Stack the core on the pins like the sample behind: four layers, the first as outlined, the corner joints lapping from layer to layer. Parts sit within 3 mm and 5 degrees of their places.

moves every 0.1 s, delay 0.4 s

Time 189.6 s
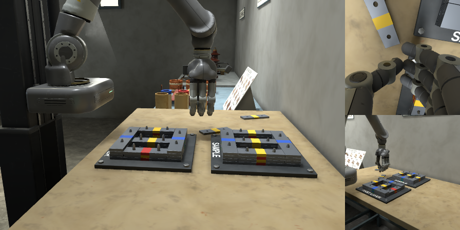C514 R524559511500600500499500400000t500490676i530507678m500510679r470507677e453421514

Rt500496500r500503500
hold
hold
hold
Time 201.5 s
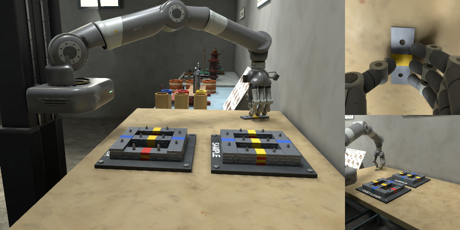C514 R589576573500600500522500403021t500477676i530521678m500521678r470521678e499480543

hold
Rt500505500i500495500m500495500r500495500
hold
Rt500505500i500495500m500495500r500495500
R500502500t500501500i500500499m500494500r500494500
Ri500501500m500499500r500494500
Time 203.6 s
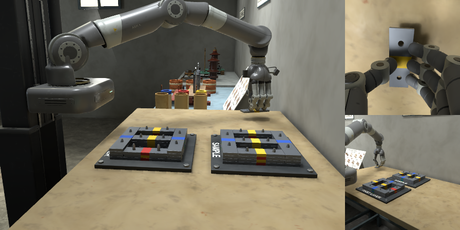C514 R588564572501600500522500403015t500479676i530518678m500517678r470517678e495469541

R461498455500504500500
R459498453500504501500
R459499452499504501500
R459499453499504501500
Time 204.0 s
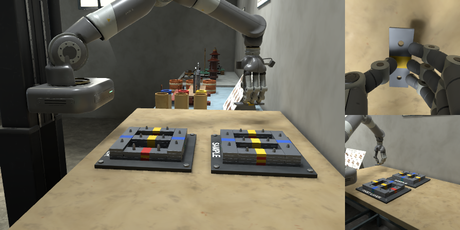C514 R576559558501600500519500402015t500479676i530518678m500517678r470517678e485449533

R459499453500504501500
R460499452500504501500
R460499452500503501500
R459499453500503501500
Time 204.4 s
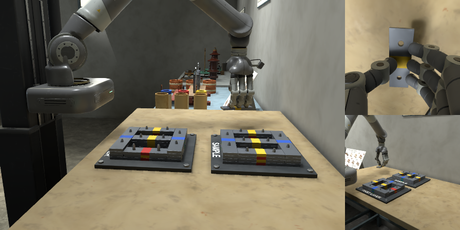C514 R558559538501600500513500401015t500479676i530518678m500517678r470517678e473434524

R459498453499504501500
R460498453499504501500
R460499453500504501500
R460499453500504501500
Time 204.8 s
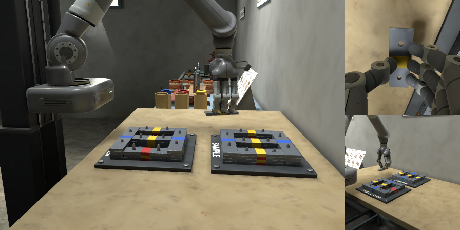C514 R539559517501600501507501400015t500479676i530518678m500517678r470517678e461425515

R460499453499504501500
R460499453499503501500
R460499453500503501500
R460499453500504501500
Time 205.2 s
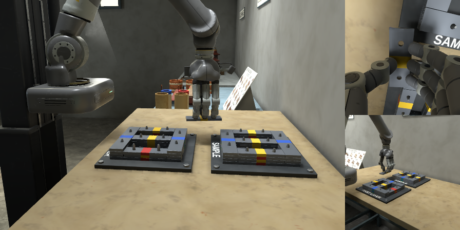C514 R521559496501600501501501400015t500479676i530518678m500517678r470517678e450419507

R460499453499504500500
R461499455499504500500
R463499457500503501500
R471499464500503501500
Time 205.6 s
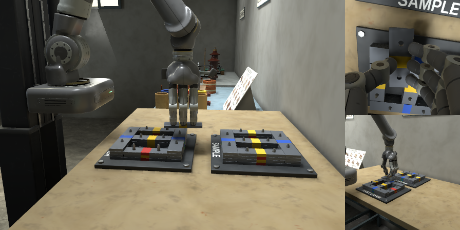C514 R502559475501600501496501400015t500479676i530518678m500517678r470517678e440416502

R479500473
R487502484499501501500
R494505493
R498504497
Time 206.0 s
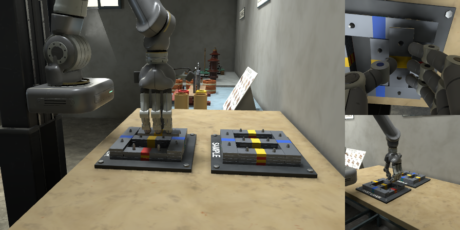C514 R485559456501600501490501400015t500479676i530518678m500517678r470517678e435415497

hold
hold
hold
R501501501
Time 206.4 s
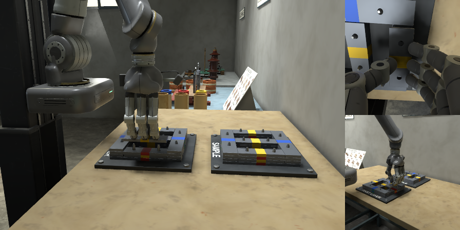C514 R480560450500600501489501401015t500479676i530518678m500517678r470517678e436415496

R500503502
R500505502
R500507501
R500510500
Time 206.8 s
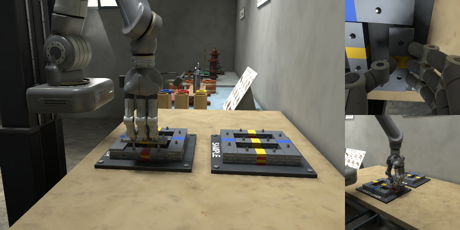C514 R480561450500600500489500401015t500479676i530518678m500517678r470517678e436415496

R500512500
R500510500
R500505500
hold
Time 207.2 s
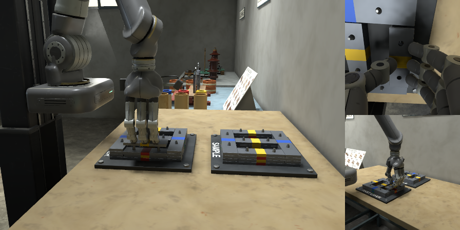C514 R480564451500600500489500401015t500479676i530518678m500517678r470517678e439416495

hold
R500502500t500519492i500492497m500492497r500492497
R500501500t500501497i500506499m500507499r500507499
Rt500480499i500523500m500523500r500523500
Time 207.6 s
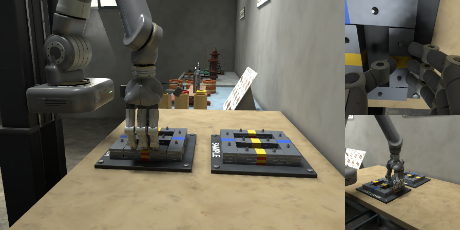C514 R480567450500600500489500401015t500479676i530518678m500517678r470517678e442417493

R500499500t500478500
R500494500t500472501i500521501m500520501r500520501
R500488500t500482500i500513500m500513500r500513500
R500479500t500490500
R499471501
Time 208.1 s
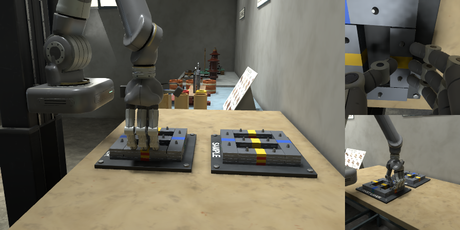C514 R480567451500600500489500401033t500473675i530529678m500529678r470529678e442417493

R497465502t500499500
R495462504
R492462507
R488462510
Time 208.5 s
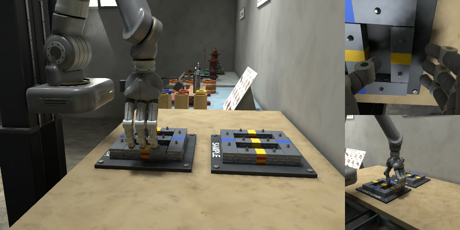C514 R480560451500600500489500401070t500452676i530546678m500546678r470545678e434415497

R487464511
R488468510
R492477507
R495486504
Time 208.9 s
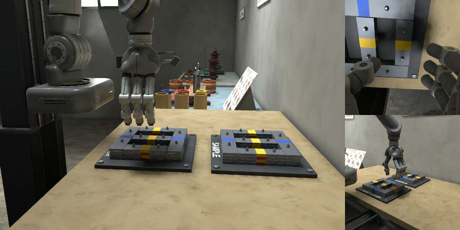C514 R477543453501600500489500401072t500451676i530546678m500546678r470546678e414412503

R499494502
hold
R500500500
hold
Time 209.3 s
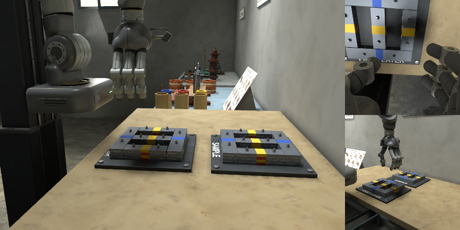C514 R473531457501600500489500401072t500451676i530546678m500546678r470546678e402413507

hold
hold
hold
hold
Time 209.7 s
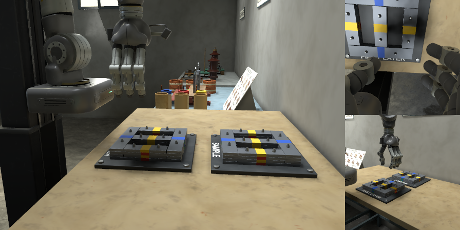C514 R472530457500600500489500401072t500451676i530546678m500546678r470546678e402413507

hold
hold
hold
hold
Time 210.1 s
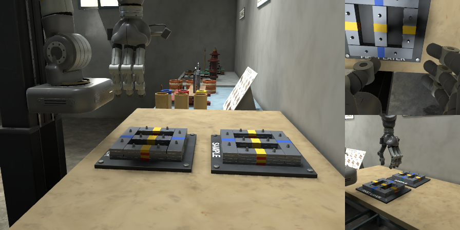C514 R472530457500600500489500401072t500451676i530546678m500546678r470546678e402413507

hold
hold
hold
hold
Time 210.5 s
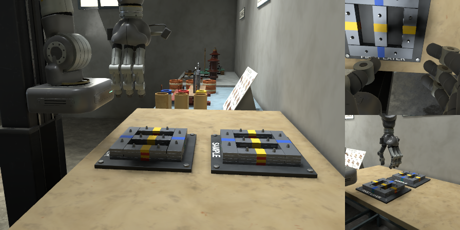C514 R472530457500600500489500401072t500451676i530546678m500546678r470546678e402413507

done
